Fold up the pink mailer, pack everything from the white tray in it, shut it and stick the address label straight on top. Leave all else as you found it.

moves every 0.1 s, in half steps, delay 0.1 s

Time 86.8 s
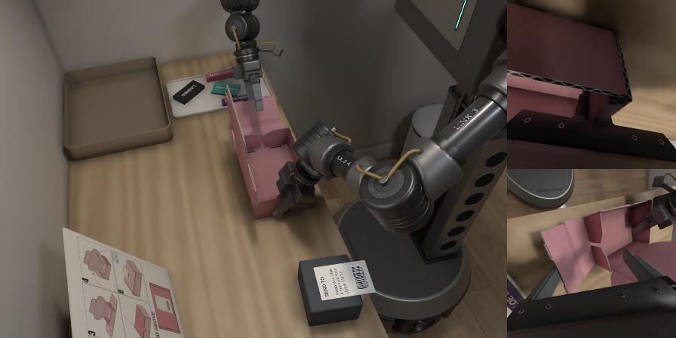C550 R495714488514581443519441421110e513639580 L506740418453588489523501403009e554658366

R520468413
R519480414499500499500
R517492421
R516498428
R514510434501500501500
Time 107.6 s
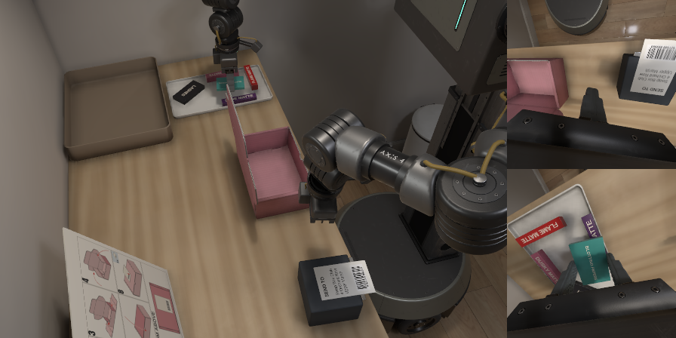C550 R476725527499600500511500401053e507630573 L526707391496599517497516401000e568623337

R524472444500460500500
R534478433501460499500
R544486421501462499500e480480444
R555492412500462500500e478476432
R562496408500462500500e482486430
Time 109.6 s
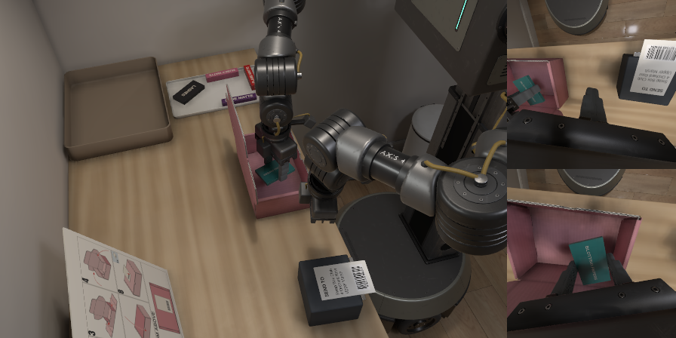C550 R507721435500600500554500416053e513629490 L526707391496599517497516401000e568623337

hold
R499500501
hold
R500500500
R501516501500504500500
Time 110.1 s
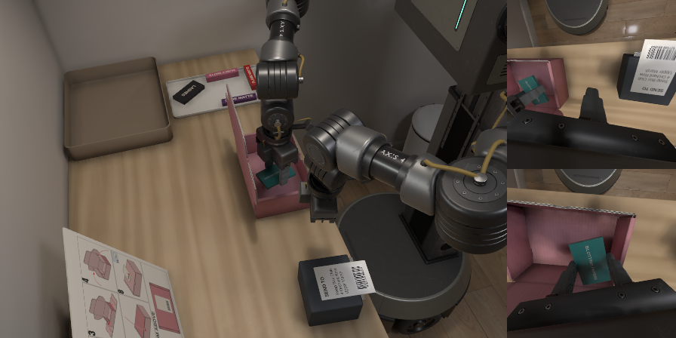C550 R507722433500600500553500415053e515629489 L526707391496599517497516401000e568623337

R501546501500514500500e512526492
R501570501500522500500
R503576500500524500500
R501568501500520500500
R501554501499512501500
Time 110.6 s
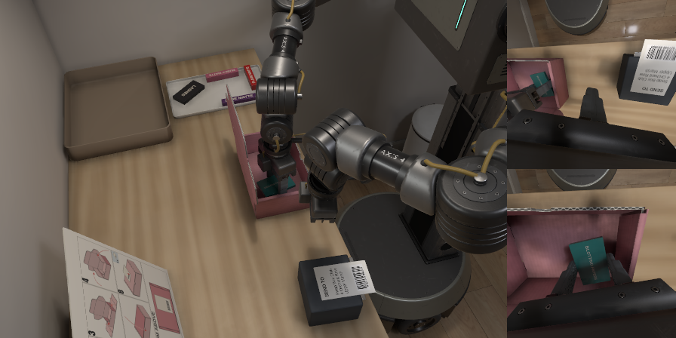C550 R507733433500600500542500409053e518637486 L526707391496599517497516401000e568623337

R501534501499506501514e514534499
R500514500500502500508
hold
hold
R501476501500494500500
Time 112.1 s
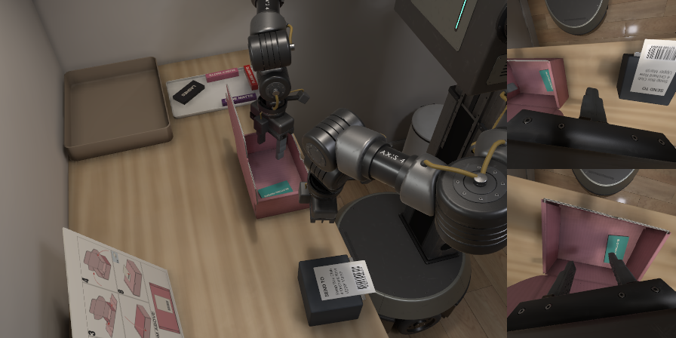C550 R503717454496600496564500424061e503627513 L526707392496599517497516401000e568623336

R482500606495488506500e485492621
R481500607493488507500e493492621
R481498607493488507500e500488625
R477500609495488506500
R468498603496490504500
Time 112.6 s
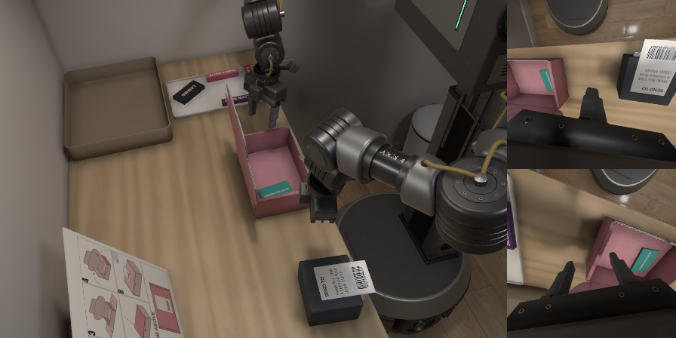C550 R498717481490599490572500431064e500626545 L526707391496599517497517401000e568623337

R455500594
R440502586499500501500
R429502581
R425502580e518488557
R420504576e513488539
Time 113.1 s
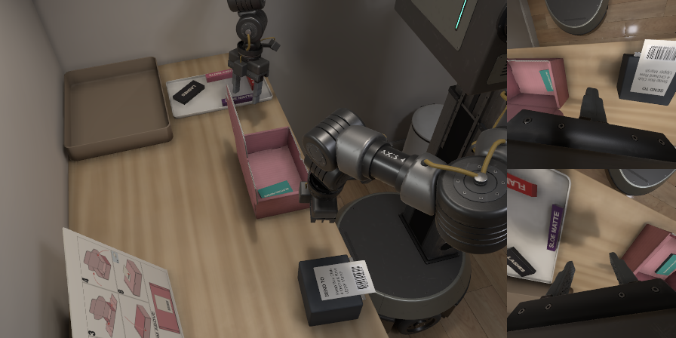C550 R485717505488598487575500434064e505625569 L526707391496599517497516401000e568623337

R417512571500498500500e507496520
R414516565500496500500e503502508
R409518561500496500500e497504492
R409520558500494500500
R409522558501494501500
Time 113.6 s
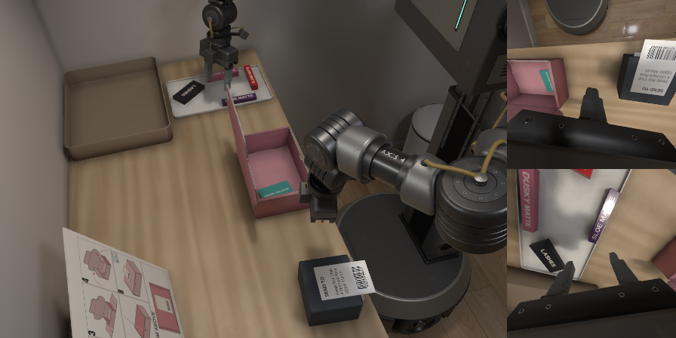C550 R464720523489599486577499436064e506624574 L526707392496599516497516401000e568623337

R414522557500494503500
R422518550501494501500
R437514540
R459508525500498500500
R481504512
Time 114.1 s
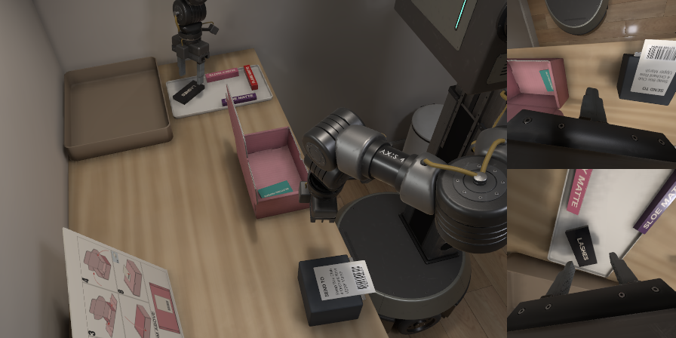C550 R443725536490599486580500440064e503628562 L526707392496599516497516401000e568623337

hold
R500500500501500501500
R500500500
hold
R500504500
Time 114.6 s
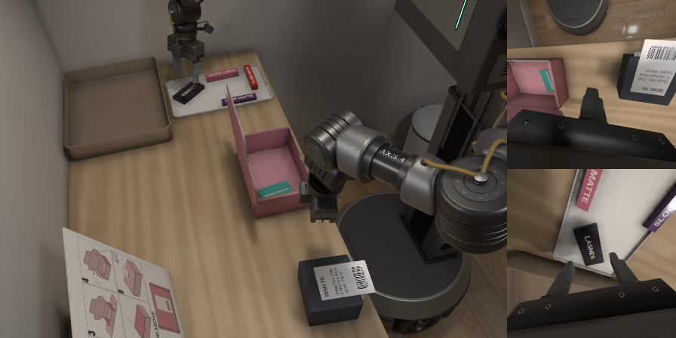C550 R440726538490599486580500440064e502629559 L526707392496599516497516401000e568623337

R500524500
R499546501
R499558501
R500556500
R500546500
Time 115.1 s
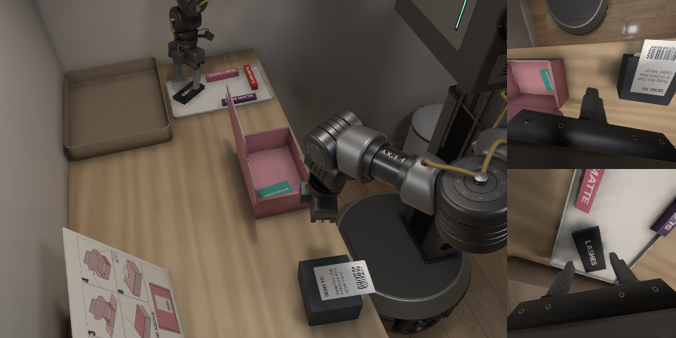C550 R440733538490599486580500440064e503636553 L526707392496599516497516401000e568623337

R501534501
R500516500
hold
hold
R500500500499500501495
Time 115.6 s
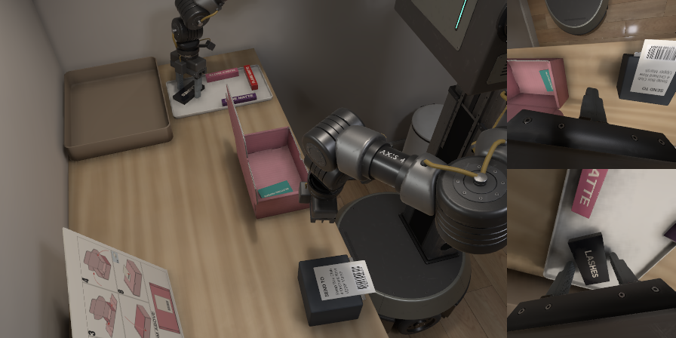C550 R440741538490599486580500440064e504643547 L526707391496599517497516401000e568623337

hold
hold
R500500500500500500495
hold
R501500499500500500495
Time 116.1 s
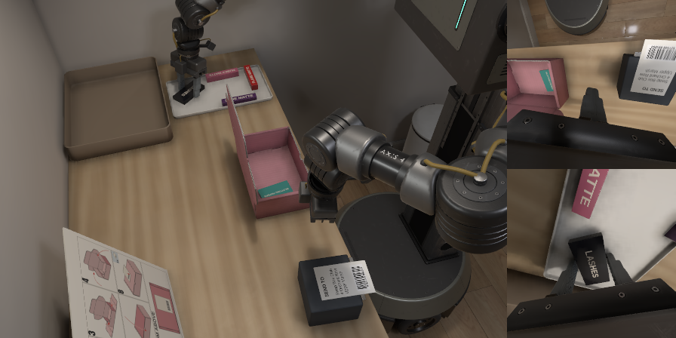C550 R440741538489598486580500440054e504643548 L526707392496599517497516401000e568623337

R500500500
R500500500500500500495
hold
R500500500500500500495
R500500500500500500504
hold
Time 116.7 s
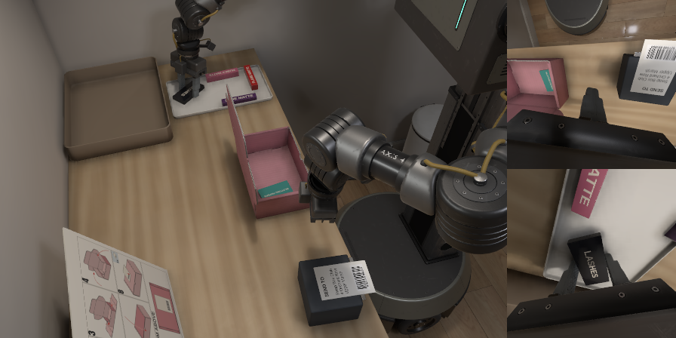C550 R440741538489598486580500440048e504643548 L526707391496599517497516401000e568623337

hold
R508464497e492456550
R519430488500502500500
R545424471500504500500
R574448454500504500500
R586460443500504500500
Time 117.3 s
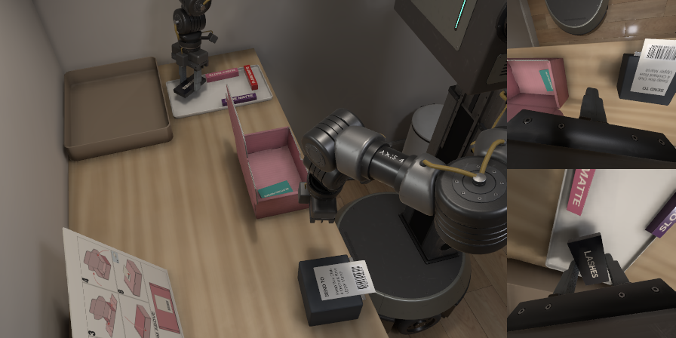C550 R444731535489598486579501439048e504632562 L526707392496599517497516401000e568623337

R586464441499506499500
R588466439500506497500e507478528
R589468440500506497500e502480515
R588470439499506499500
R588476436
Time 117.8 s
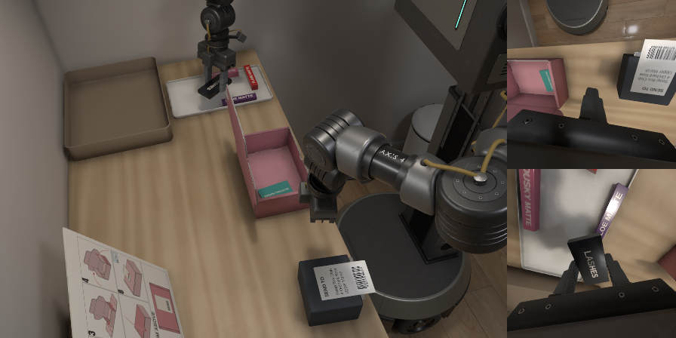C550 R466722521488598487576501435048e507626574 L526707391496599517497516401000e568623337

R582484431
R578492423
R578498417501498499500e480506444
R574498416e478504432
R561498412500502500500
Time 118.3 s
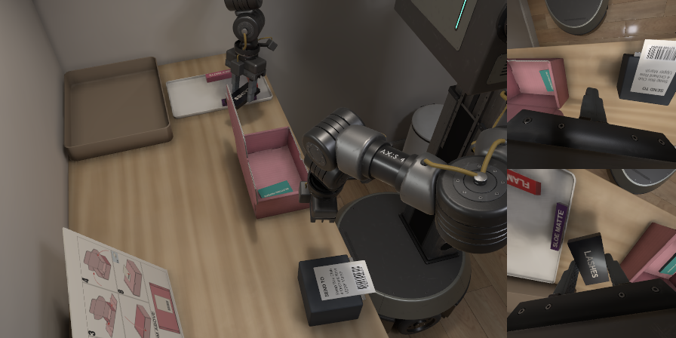C550 R487718503488598487575500434048e504627568 L526707392496599516497516401000e568623337

R545500406499506499500
R530500398499510499500
R522500393500512500500
R517500392500512500500e496504383
R516500390500512500500
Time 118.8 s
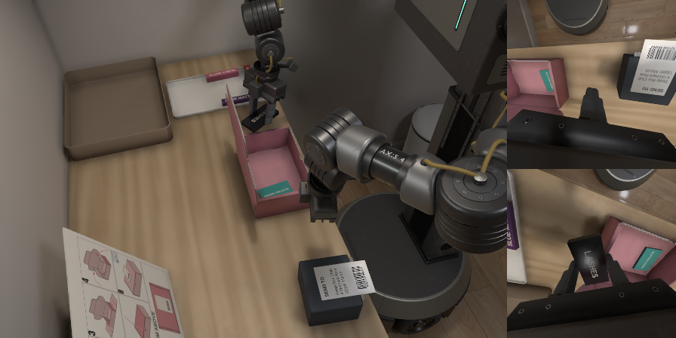C550 R498718478488598487571500429048e500630544 L526707392496599516497516401000e568623337

R516498393500512500500
R516498393500512500500
R516498393499512501500
R518502394499514501500
R517510407499516501500e533506401
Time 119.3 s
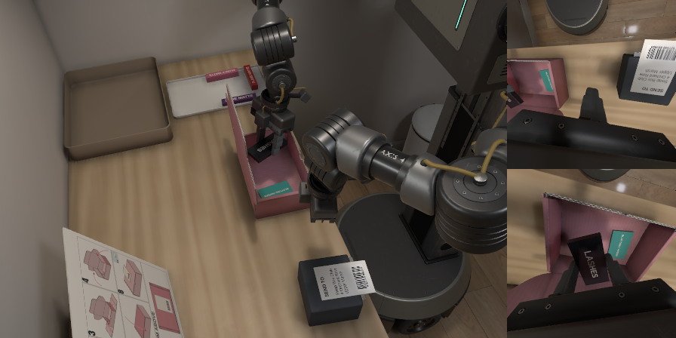C550 R502718451487599489563500422048e504631515 L526707392496599516497516401000e568623337

R515518424500516500500
R509516449499512501500
R504510471499506501500
R501504487
R500502497
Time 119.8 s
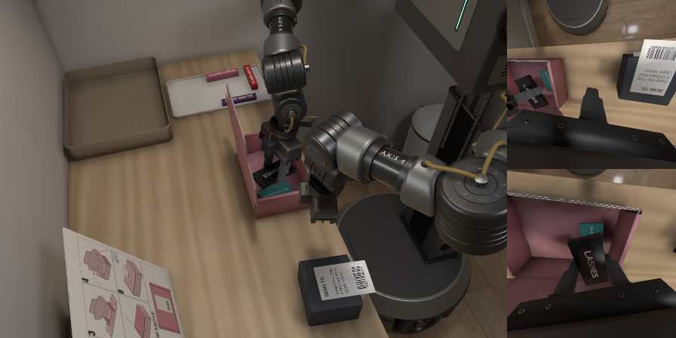C550 R505721433485598491554500416048e511633497 L526707391496599517497516401000e568623337

hold
hold
R501526501500510500500
R503552503501520499500
R503566503501526499500
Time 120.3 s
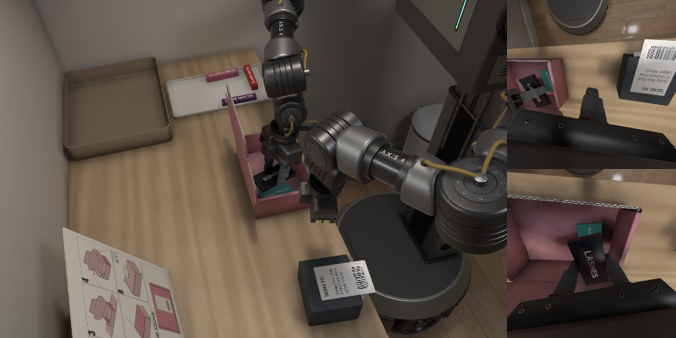C550 R506725433485598491550500413048e512635496 L526707391496599517497516401000e568623337

R501562501500524500500
R501554501499518501500
R501540501500510500515
R500522500500504500508
hold
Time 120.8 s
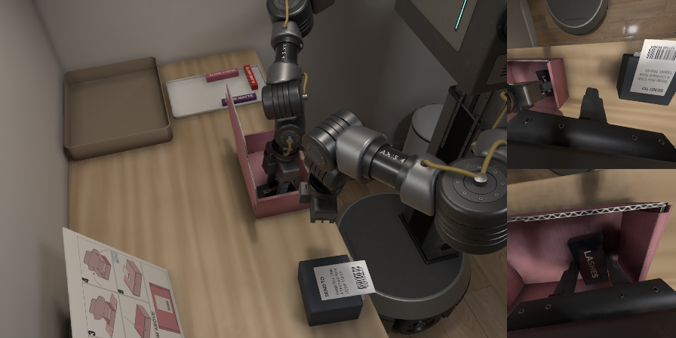C550 R506738433484599494535500406049e517645493 L526707391496599517497516401000e568623337

R499500501
R499492501500498500500
R499454501500488500500e481464509
R500412503500478500500e468438514
R499398510500470500500e462430527
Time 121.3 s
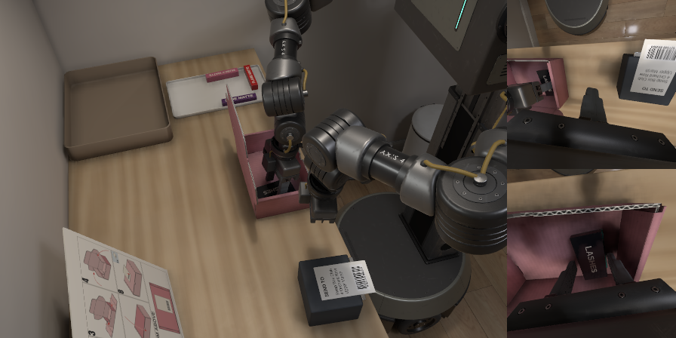C550 R505733433484599493540500408056e516643494 L526707391496599517497516401000e568623337

R497408524500466500497e462438539
R490442559503472497500e461458564
R484474589504482493500e460466583
R481494610505490491496
R483498614505492491500
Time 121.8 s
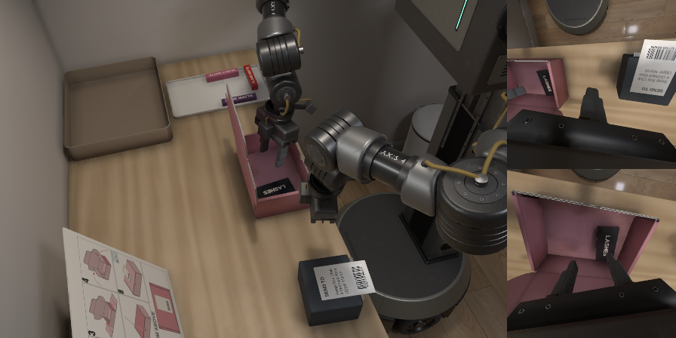C550 R503717446488599492559500420049e506630507 L526707391496599517497517401000e568623337

R486500617508494491495e475480596
R484502618508494491500e480470590
R483500617508496491496e486474593
R483500617505496491500e492484595
R484500615505496491496e497488595
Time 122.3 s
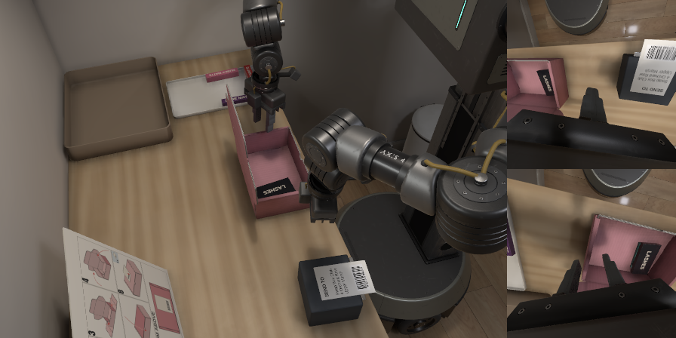C550 R499717476496600497563501423040e500624531 L526707391496599517497517401000e568623337

R479500616507496493500e502486591
R464502608505506494500e507492585
R448502599503516497500e511494580
R437500596501524499500e513494574
R435504598500524500500e515492570
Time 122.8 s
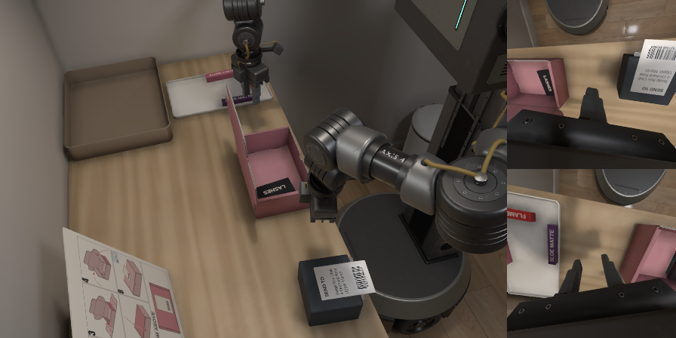C550 R490717504500600500559500419036e500622555 L526707391496599517497516401000e568623337

R441508601500524500500
R451512601501520501500
R460516607501520501500
R464520608500518500500
R466520609499518501500e525504558
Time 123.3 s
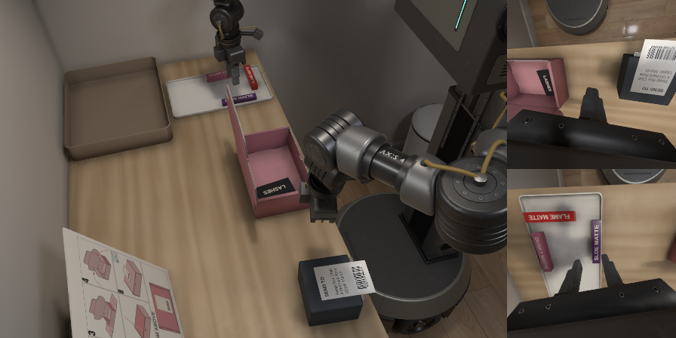C550 R476720530501600501543500410036e505621572 L526707391496599517497516401000e568623336

R467522608500516500500e522504547
R469520599501516501500e520504537
R473516586501514501500
R480510560501510501500
R489506536500506500500
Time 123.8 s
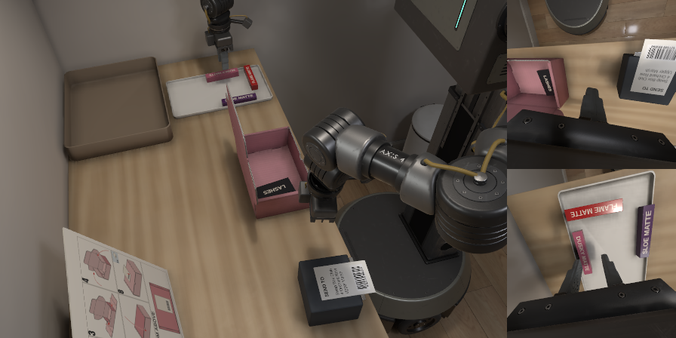C550 R468725555500600500530500405036e510623583 L526707392496599517497516401000e568623337

R495502514
hold
hold
hold
R497526503
R496550504
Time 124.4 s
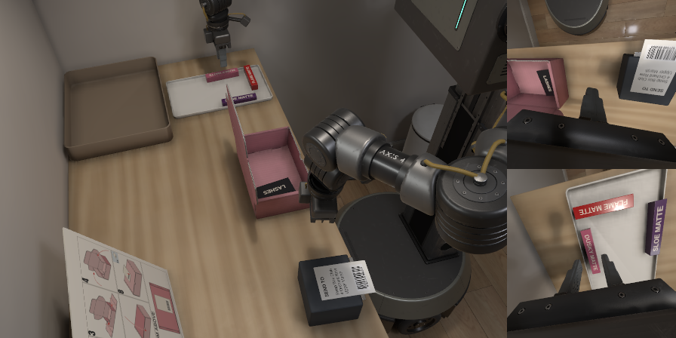C550 R467726558500600500528500404036e511624585 L526707392496599517497516401000e568623337

R496554504
R496538502
R500530500500498503500
R501524499
R503516500
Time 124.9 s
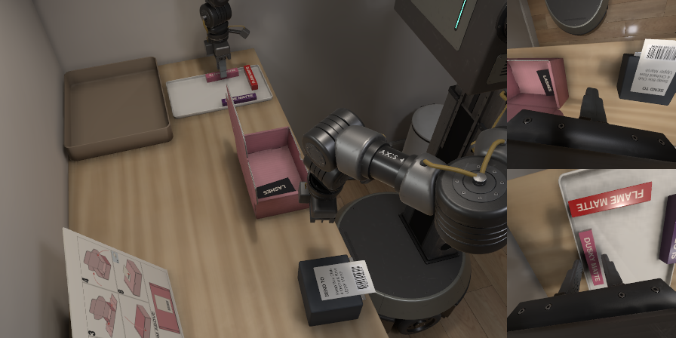C550 R466737558500600500529500404036e511631581 L526707391496599517497516401000e568623337

hold
hold
R500500500500500500495
hold
hold
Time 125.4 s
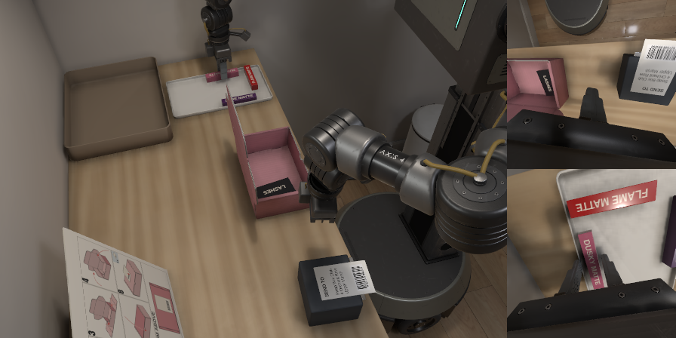C550 R466739558499600500529500404031e511632581 L526707392496599517497516401000e568623337

R500500500500500500495
hold
R500500500500500500495
hold
R500498500500500500495
